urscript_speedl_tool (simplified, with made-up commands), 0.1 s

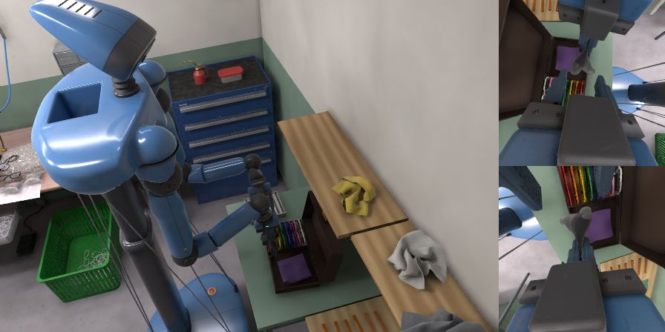R -29 1235 971, 12 99 12, 98 -14 11, 7. L -43 1198 1060, 19 75 -63, -98 14 -12, 55. Base. Camera 1463, -6 66 75, 100 9 0

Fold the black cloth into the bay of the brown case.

right: speedl(in_tool([0.000, 0.000, 0.000, 0.00, 0.00, 0.00]), a=5)
right: rq_move(241)
left: speedl(in_tool([0.029, -0.008, 0.058, -0.06, 0.07, 0.04]), a=5)
left: rq_move(98)
set_base([0.000, 0.000, 0.00])
